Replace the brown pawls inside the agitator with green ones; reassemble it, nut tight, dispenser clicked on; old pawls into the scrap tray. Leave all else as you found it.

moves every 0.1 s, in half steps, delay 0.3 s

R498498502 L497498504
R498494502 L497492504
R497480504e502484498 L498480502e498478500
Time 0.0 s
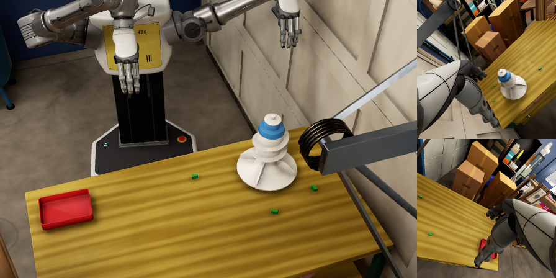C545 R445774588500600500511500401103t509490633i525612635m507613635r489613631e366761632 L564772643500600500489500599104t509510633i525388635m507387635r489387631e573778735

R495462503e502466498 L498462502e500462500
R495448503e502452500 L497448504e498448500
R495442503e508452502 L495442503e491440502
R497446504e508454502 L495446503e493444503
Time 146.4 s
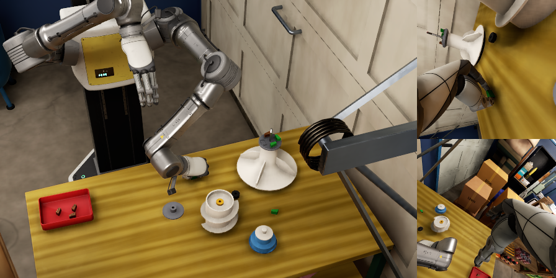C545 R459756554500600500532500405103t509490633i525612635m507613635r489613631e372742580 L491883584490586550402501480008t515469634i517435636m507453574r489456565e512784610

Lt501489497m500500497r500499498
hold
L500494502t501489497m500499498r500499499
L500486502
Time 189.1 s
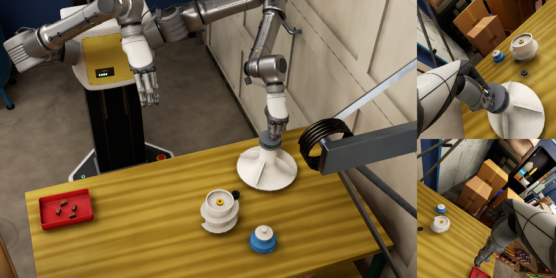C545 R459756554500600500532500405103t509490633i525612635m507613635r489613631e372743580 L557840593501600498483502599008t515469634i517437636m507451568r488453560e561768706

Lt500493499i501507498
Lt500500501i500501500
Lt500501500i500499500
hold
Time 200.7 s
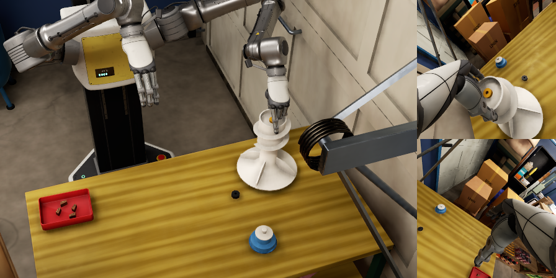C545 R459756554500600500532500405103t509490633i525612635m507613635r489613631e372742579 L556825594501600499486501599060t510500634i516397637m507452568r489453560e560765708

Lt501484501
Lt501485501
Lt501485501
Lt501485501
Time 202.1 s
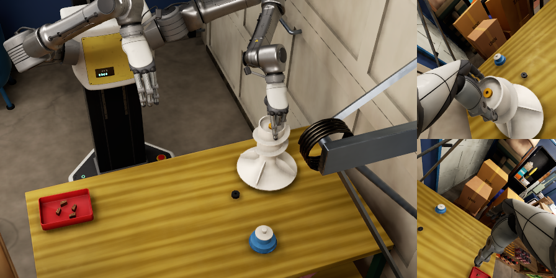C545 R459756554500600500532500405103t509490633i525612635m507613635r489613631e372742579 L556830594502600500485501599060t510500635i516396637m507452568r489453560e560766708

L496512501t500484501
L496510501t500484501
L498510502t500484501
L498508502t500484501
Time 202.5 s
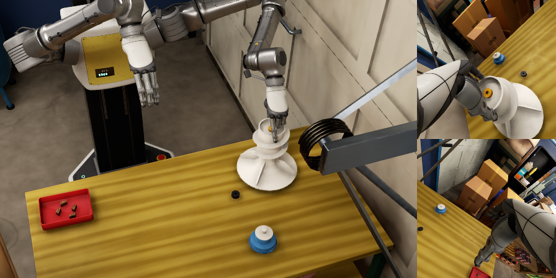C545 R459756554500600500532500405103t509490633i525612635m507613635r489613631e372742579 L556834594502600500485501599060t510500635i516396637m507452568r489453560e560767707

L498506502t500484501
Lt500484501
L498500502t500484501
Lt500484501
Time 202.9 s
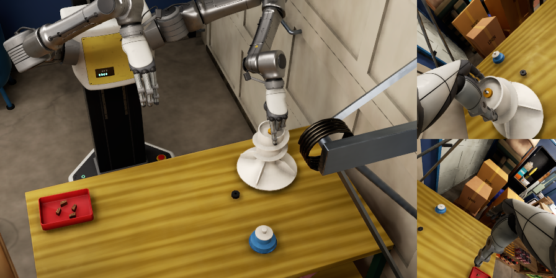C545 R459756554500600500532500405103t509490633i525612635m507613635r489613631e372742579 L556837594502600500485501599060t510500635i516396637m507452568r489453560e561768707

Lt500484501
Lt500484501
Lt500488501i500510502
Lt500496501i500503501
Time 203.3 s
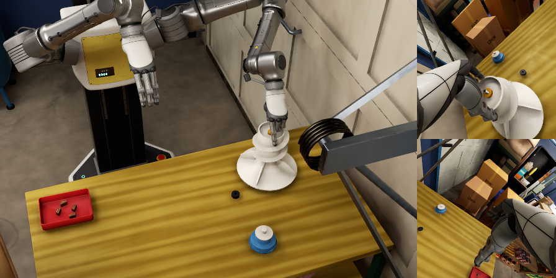C545 R459756554500600500532500405103t509490633i525612635m507613635r489613631e372742579 L556837594502600500485501599060t510500635i516396637m507452568r489453560e561768707

Lt500501500i500501500
Li500499500
Lt500499500
Lt500499501i500499500
L498494502t500501500i500498499
L498484502t500503500i500498499
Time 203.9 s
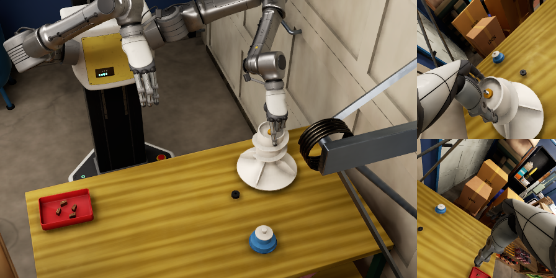C545 R459756553500600500532500405103t509490633i525612635m507613635r489613631e372742579 L556837594502600499485501599064t510503634i517395636m507452568r489453560e561768706

L496472501
L496462501t500504499i500497499m500501504r500502503
L496458501t500503499i500497499m500501506r500501505
L498470502t500503499i500497499m500500506r500501506
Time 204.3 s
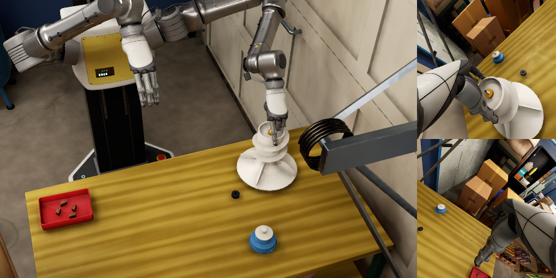C545 R459756554500600500532500405103t509490633i525612635m507613635r489613631e372742579 L556836594502600500485501599067t509505634i517393635m507452568r489453560e561768707

Li500498500m500500507r500501506
Lt500501500m500500506r500501505
Lt500501500i500499500r500502504
Lm500500502
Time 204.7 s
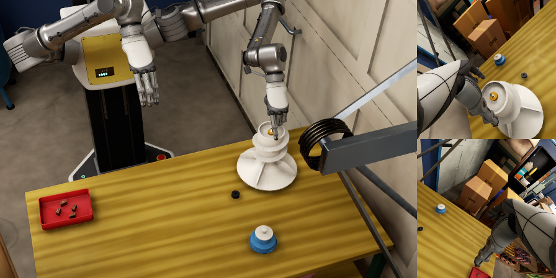C545 R459756554500600500532500405103t509490633i525612635m507613635r489613631e372742579 L556829594502600499485501599072t509509633i517388634m507452575r489455567e560766708

L494494499t501496501i500502501
L487482491500494500500t501492501i500506501
L474476477500490500500t502490500i500508501e498484469
L455482459500486500500t502490500i500509500e497478442
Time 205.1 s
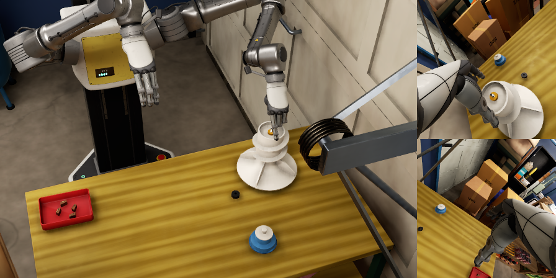C545 R459756554500600500532500405103t509490633i525612635m507613635r489613631e372742579 L556829594502600500485501599072t509509633i516388634m507453580r489457571e560766708

L438496441500486500500t502491500i500509500
L430522433500486500500t502490500i500510500
L428548431500486500500t502490500i500510500
L433570436500484500500t502489500i500511500
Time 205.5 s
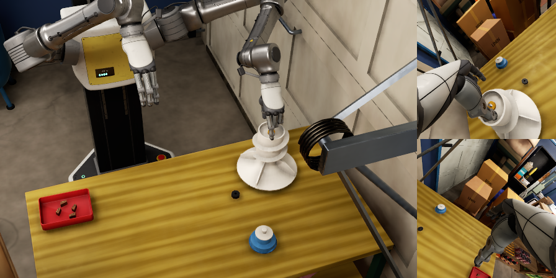C545 R459755554500600500532500405103t509490633i525612635m507613635r489613631e372743580 L548826586502600500477501597053t511496634i517400635m507453580r489457571e560763698

L442582444498484500500t499500500i500501500
L450592453498484500500t500495500i500506500m500500499r500500499e492534405
L458600463498484502500t500501500i500502500m500500501r500500501e491544411
L467606471498484502500t500498500i499505500m500500501r500500501e491556419
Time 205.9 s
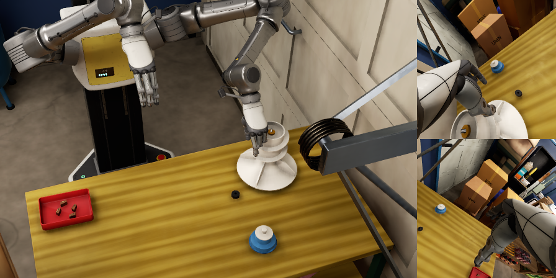C545 R459756553500600500532500405103t509490633i525612635m507613635r489613631e372742580 L535839573502600501466500594037t513485634i517412636m507453580r489457571e559765677

L474608477498486500500t500499500e493566429
L483602484498486500500t500498500i500502500e493564442
L487588491498488500500t500498500
L493566496498490502500t500496499i501506499m500500499r500500499
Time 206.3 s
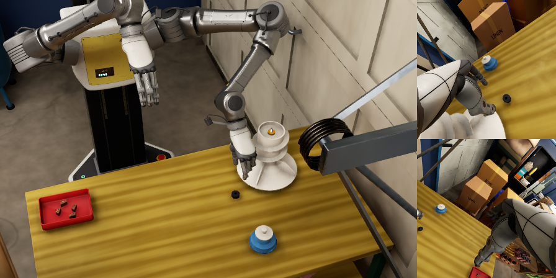C545 R459756554500600500532500405103t509490633i525612635m507613635r489613631e372743580 L528861566501600500456500590034t513484634i516416636m507453580r489457572e557775661

L496544499500492500500t500501500i500501500m499500500
L498520500500494500500t500500501i500499500
Lt500501500
L498496502t500499500r500500501
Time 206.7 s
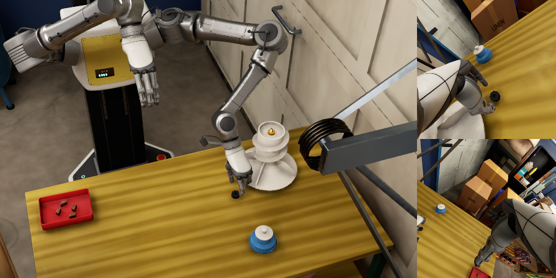C545 R459756554500600500532500405103t509490633i525612635m507613635r489613631e372742580 L526876564500600500449500586029t513481634i517419635m507453580r489457571e556785654

Lm501500500
L498498502t501497500i500502500
L498504500t501495500i500505500
L498512500500498500500
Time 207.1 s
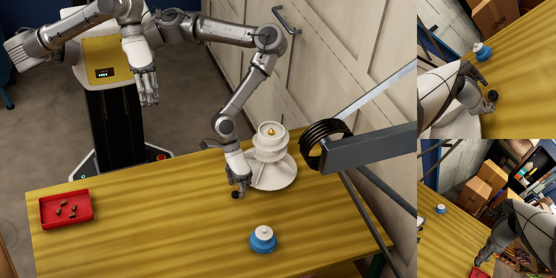C545 R459756554500600500532500405103t509490633i525612635m507613635r489613631e372743580 L526877564500600500448500586031t513482634i517417635m506453580r489457572e556786654

L498518502t501496500i500505500
L498520502t501496500i500505500
L498518502i500505500
L498512502t501496500i500505500
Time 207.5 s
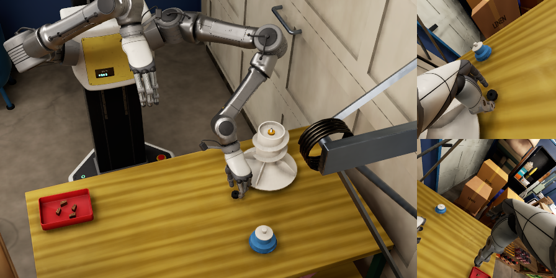C545 R459756554500600500532500405103t509490633i525612635m507613635r489613631e372743580 L526880564500600500447500585024t514477634i517422635m507453580r489457572e556787653

L498506502t501496500i500505500
Lt501496500i500505500
Lt501496500i500505500
Lt500499500i500501500
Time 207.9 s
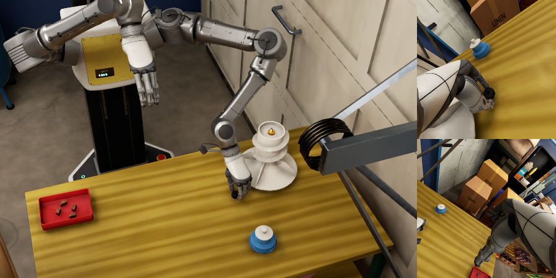C545 R459756554500600500532500405103t509490633i525612635m507613635r489613631e372743580 L526883564500600500448500585017t515473634i517427635m507453580r489457572e556789652

Lt500494498i500506498m500500499r500500498
Lt501488497i502511496m500500496r500500497
Lt501486496i502514495r500500497
Lt501486496i502513496m500500497r500500497
Lt501486497m500500497r500500497
Lt501486497m500500497r500500497
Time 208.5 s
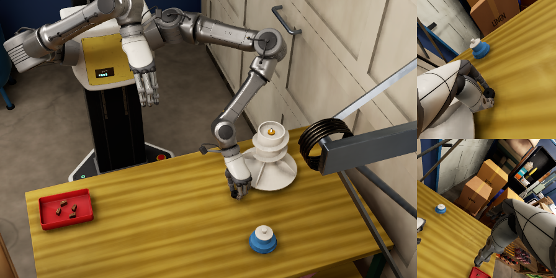C545 R459756554500600500532500405103t509490633i525612635m507613635r489613631e372743580 L526883564500600500448500585013t515471634i517431635m507453578r489457569e556790652

L498496502t501486497m500500497r500500497
L498488502t501486496m500500497r500499497
L498476502498502500500t501486496m500500497r500499497
L499456504498506500500t501486496m500500497r500499497e502472511
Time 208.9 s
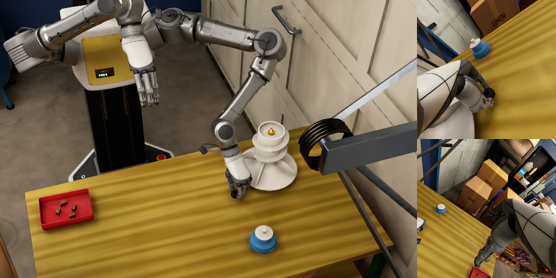C545 R459756554500600500532500405103t509490633i525612635m507613635r489613631e372743580 L526883564500600500448500585012t515470634i517431635m507453574r489457566e556790652

L501436506500512500500t501486497m500500497r500499498e502454519
L506412509500514500500t501486497m500499497e504442531
L509398514502516500500t501486497r500498499e506438544
L517390520500518500500t501486496e505434556
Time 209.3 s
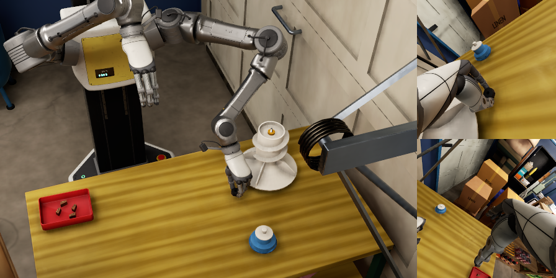C545 R459756554500600500532500405103t509490633i525612635m507613635r489613631e372742580 L526879564500600499449501586012t515470634i517431635m507452571r489456562e556787654

L520388524500518500500t501486496
L526388532500518500500t501486496
L532392537502518500500t501486496
L540400545502518500500t501486496
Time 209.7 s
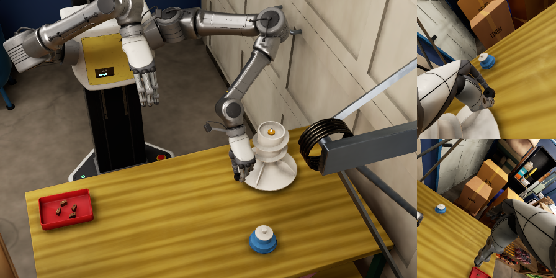C545 R459756554500600500532500405103t509490633i525612635m507613635r489613631e372742580 L529856567500600499461501592013t515470634i517431635m507451568r489454561e558771668

L547406552502518500500t501486496
L554416559500518500500t501486496
L558430566500518500500t501486497
L564452570502518498500t501487497
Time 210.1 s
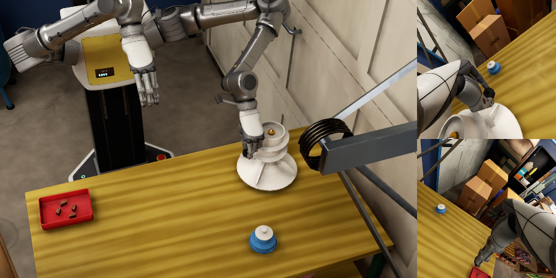C545 R459756554500600500532500405103t509490633i525612635m507613635r489613631e372742580 L537835575500600499473501596013t515470634i517431635m507451568r489453561e559763685

L562474567502516498500t501486497
L551500553502514498500t501486496
L534518535500510500500t501486496
L513522517500506500500t501486496
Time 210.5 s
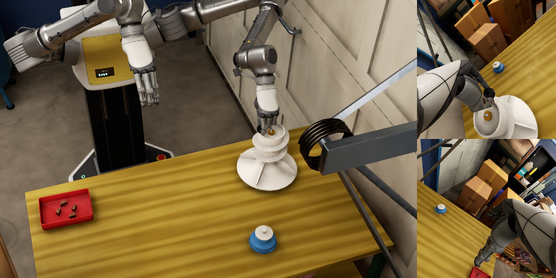C545 R459755554500600500532500405103t509490633i525612635m507613635r489613631e372743580 L550823588500600499485501599013t515470634i517431635m507451568r489453561e560764704

L503516507t501486496
L498510502502500498500t501486496
L496506501t501486496
Lt501486497
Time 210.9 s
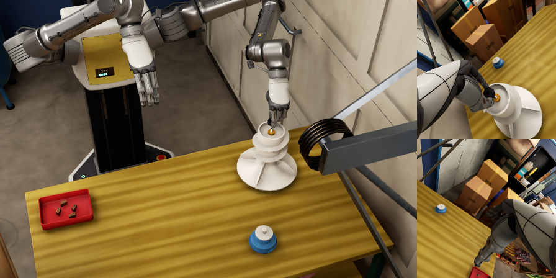C545 R459756554500600500532500405103t509490633i525612635m507613635r489613631e372743580 L556826595500600499492501600013t515470634i517431635m507451568r489453561e560766709

Lt500486497
L498498502t500486497
Lt500486496
Lt500486496
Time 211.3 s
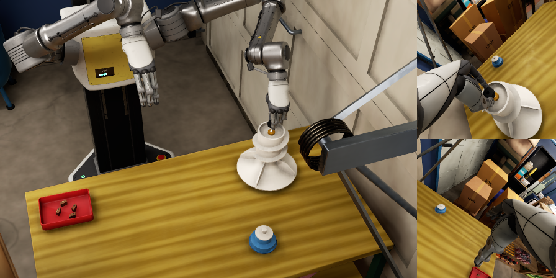C545 R459756554500600500532500405103t509490633i525612635m507613635r489613631e372743580 L556828595501600500491500600013t515470634i517431635m507451568r489453561e560766708

L498504500500500502500t500486496
L498510498t500486496
L498514498t500486496e500494488
L498514500t500486496
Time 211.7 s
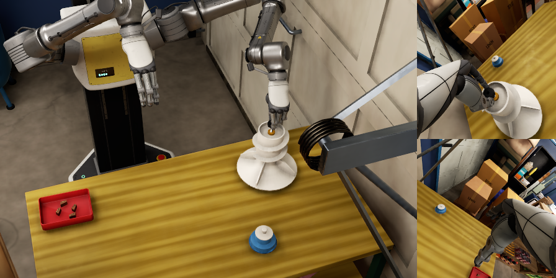C545 R459756554500600500532500405103t509490633i525612635m507613635r489613631e372743580 L556828595500600500491500600013t515470634i517431635m507451568r489453561e560766708

L496510501t500486496
L498510502t500486496
Lt500486496
Lt500487496
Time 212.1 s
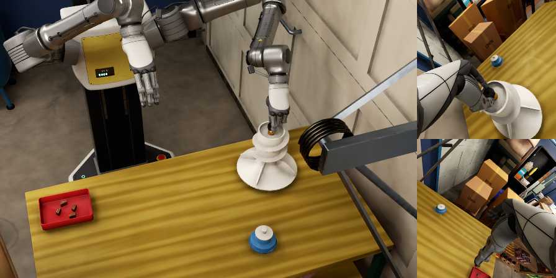C545 R459756554500600500532500405103t509490633i525612635m507613635r489613631e372742579 L556831594499600500491500600013t515470634i517431635m507451568r489453561e560765707

Lt500487496
Lt500487497
Lt500491498i501509498
Lt500498500i500502500
Lt500501500i500499500
hold
Li500499500
Lt500501500i500499500
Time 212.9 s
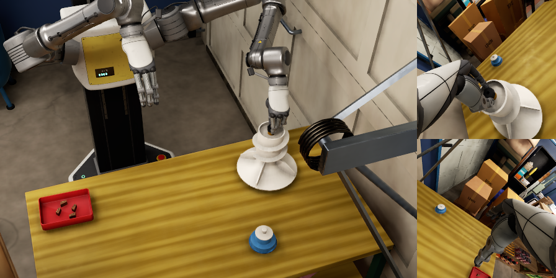C545 R459756554500600500532500405103t509490633i525612635m507613635r489613631e372742579 L556832594500600500491500600016t515472634i517429635m507451568r489453561e560766707

Lt499503500i500496500
Lt499506500i500494500m500501505r500502504
L498496502504500501500t499504500i500494500m500501506r500503507
L497492504518500502500m499500506r500503507
L495488505528500501500m499500506r500501506
L493488505528500501500m500500506r500500504
L491490506522498500500m500500502
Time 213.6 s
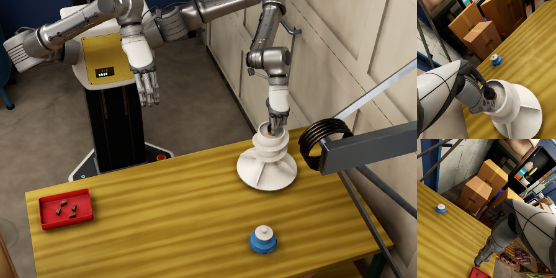C545 R459756554500600500532500405103t509490633i525612635m507613635r489613631e372742579 L557832594499600502491498600023t514477634i517423635m507453573r489456566e560765705

L482492511512494500500m500500502
L472494517504490499500m500500502
L469496520500488498500i500502500
L475498526500488500500i500505500
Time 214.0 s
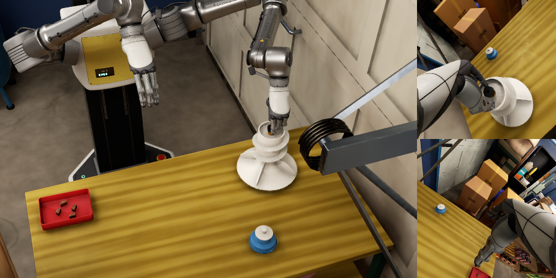C545 R459756553500600500532500405103t509490633i525612635m507613635r489613631e372742579 L556830596498598520490480598024t514477634i516420635m507452578r489457571e559762699

L484500529500488500500
L494500531500488500500i500508499
L506500530500488500500i500507499
L513498525500488500500
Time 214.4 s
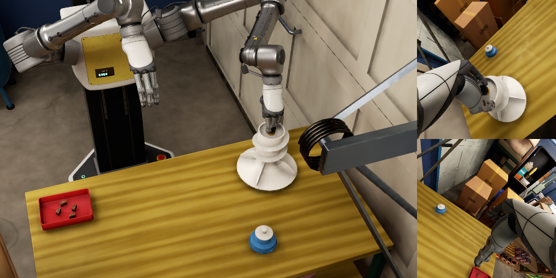C545 R459756554500600500532500405103t509490633i525612635m507613635r489613631e372742579 L550830599497598520483480596026t514477634i516417636m507453580r489457571e559763703

L521498518500486500500
L525500509502486500500i499499500
L525500499502488500500i499498500
L520498490500488500500i499496500
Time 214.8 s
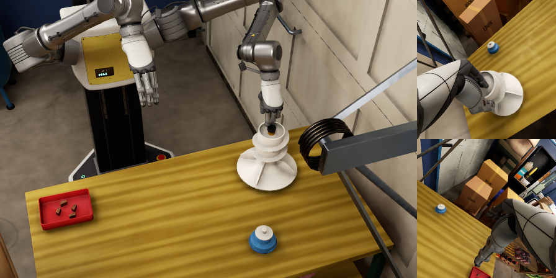C545 R459755554500600500532500405103t509490633i525612635m507613635r489613631e372742579 L552830605495598519475480595022t514477634i517426635m507453580r489457571e559764708

L516498483500488500500i498494501
L511498476500488498500i498493501
L501500472500488498500i499492501e499488463
L492500470498488500500i499492501e497486463
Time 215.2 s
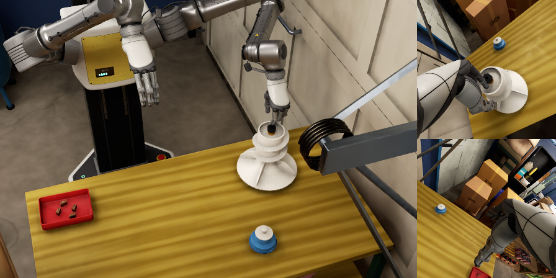C545 R459756554500600500532500405103t509490633i525612635m507613635r489613631e372742579 L557830604492598519466479592021t514477634i517427634m507453580r489457571e560764706

L481498472498488500500i500493501
L472498476500488500500i500496500
L468496486500488498500i501499500
L464496495500488500500i501501500
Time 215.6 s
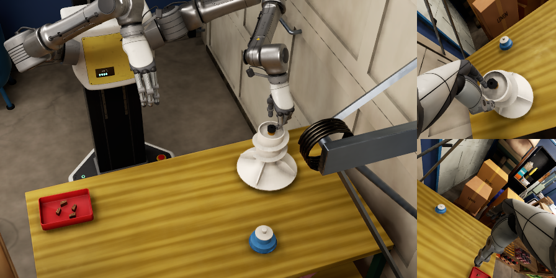C545 R459756554500600500532500405103t509490633i525612635m507613635r489613631e372743579 L558830599491598519459479589024t514477634i515421635m507453580r489457571e559762702

L466498506500488500500i501503500
L471498513500488500500i501504500
L475498522500488500500i501506500
L482498527500488500500i501508499
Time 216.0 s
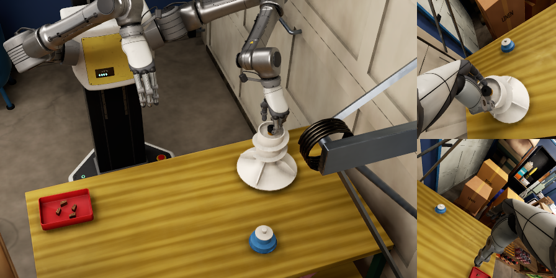C545 R459756553500600500532500405103t509490633i525612635m507613635r489613631e372742580 L552830596490598518450479584027t514477634i516415636m507453580r489457571e559761697

L494498531500488500500i500509499
L504498531500488500500i499507499
L513498525500488500500i498503500
L519500518502488500500
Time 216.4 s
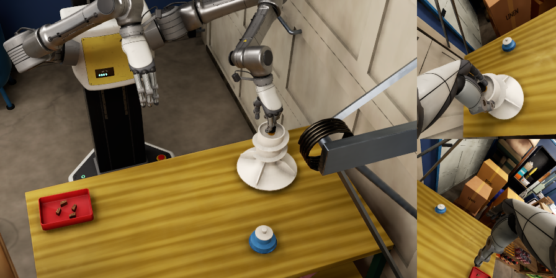C545 R459756553500600500532500405103t509490633i525612635m507613635r489613631e372742580 L547830599488598517444480580024t514477634i518420636m507453580r489457571e559761700

L523500509502488500500i499498500
L524500501500488500500i499497500
L522498492500486500500i499494500
L520498483500486500500i499492501
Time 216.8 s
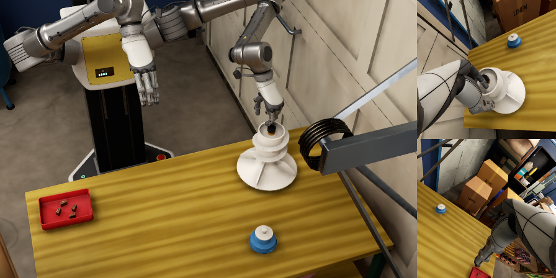C545 R459755554500600500532500405103t509490633i525612635m507613635r489613631e372743580 L550830604486598516437479575021t514477634i517427635m507453580r489457571e559763703

L513498476500488498500i499492501
L506498471500488498500i499492501
L494498468500488500500i500493501
L485498471500490500500e496488458
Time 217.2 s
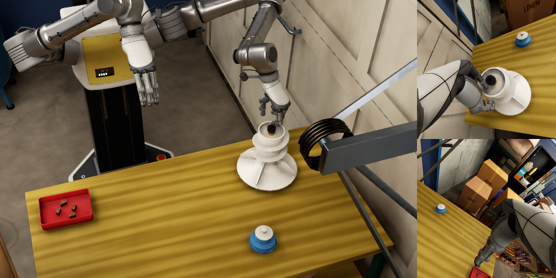C545 R459755554500600500532500405103t509490633i525612635m507613635r489613631e372743580 L555830602485598514430479569022t514477634i516425635m507453580r489457571e559762700

L487498483e495486475
Li501501500e498494489
Li501502500
Li501503500
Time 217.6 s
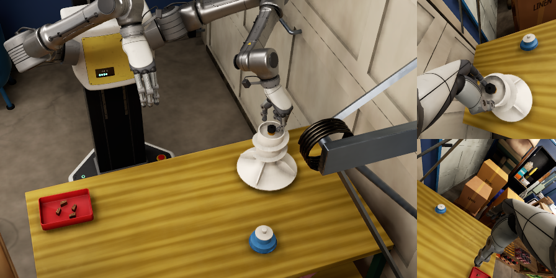C545 R459756553500600500532500405103t509490633i525612635m507613635r489613631e372743580 L555831596484598514425479563026t514477634i515417636m507453580r489457571e558760693

L494496499i501504500
L483496493500494500500i500505500
L473496491500490500500i500506500
L467496493500488500500i501507499
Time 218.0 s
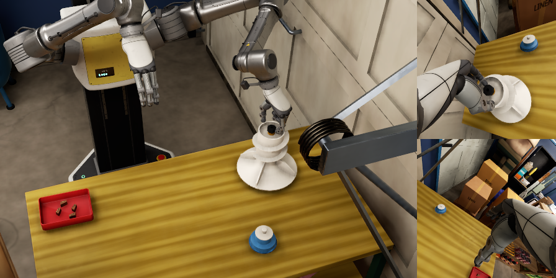C545 R459755554500600500532500405103t509490633i525612635m507613635r489613631e372742580 L555831596484598513425479563026t514477634i516417636m507453580r489457571e558760693

L465496501500488500500i501509499
L467496512500488500500i501510499
L475496522500488498500i500509499
L482498527500488498500i500507499
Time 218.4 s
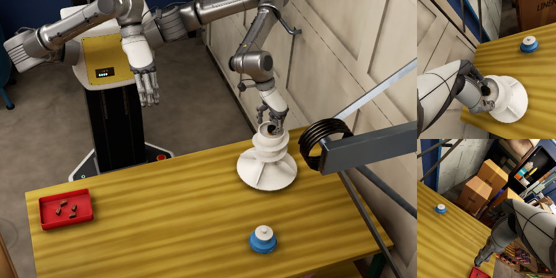C545 R459756553500600500532500405103t509490633i525612635m507613635r489613631e372743580 L551830594483598512422479558026t514477634i516416636m507453580r489457571e558759690

L492500529500486500500
L500500529500486502500i499499500
L509498524500488500500i499496500
L515498517500488500500i499495500
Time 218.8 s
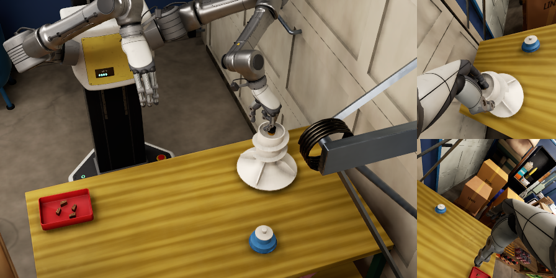C545 R459755554500600500532500405103t509490633i525612635m507613635r489613631e372742580 L546830597483598511417480552022t514477634i517426635m507453580r489457571e558759691

L522498511502488500500i499494501
L526500503502488500500i499494501
L526500493500488500500i499493501
L522500482500488500500e495490473
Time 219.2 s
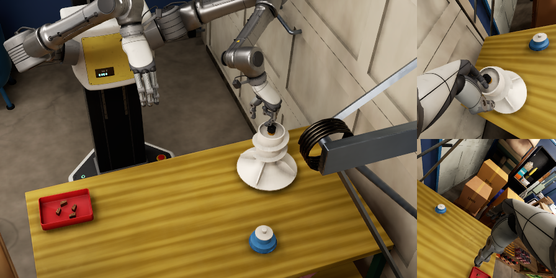C545 R459755554500600500532500405103t509490633i525612635m507613635r489613631e372743580 L548830602481598508412480543022t514477634i517425635m507453580r489457571e558760695

L515498474500488498500i500494500
L506496471500488498500
L496498469500488500500
L487496471498488500500
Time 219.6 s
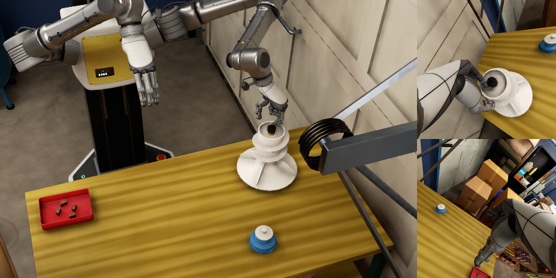C545 R459756554500600500532500405103t509490633i525612635m507613635r489613631e372743580 L554831600480598507409479535024t514477634i516421635m507453580r489457571e558759692

L480496476498488498500i501502500
L473498482500488498500
L469498490500488500500i500504500
L467498500500488500500i500506500
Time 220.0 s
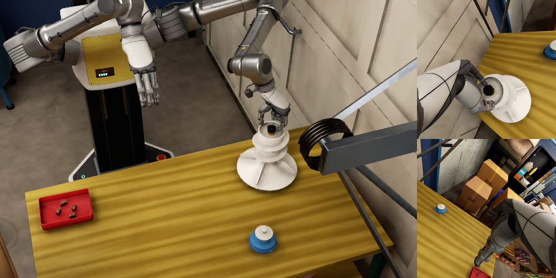C545 R459756553500600500532500405103t509490633i525612635m507613635r489613631e372743580 L553831593480598505406479527026t514477634i516416635m507453580r489457571e557757684

L469498510500488500500i500507500
L473498521500488500500i500509500
L480498527500488500500i499507500
L491498533500486500500i498505499
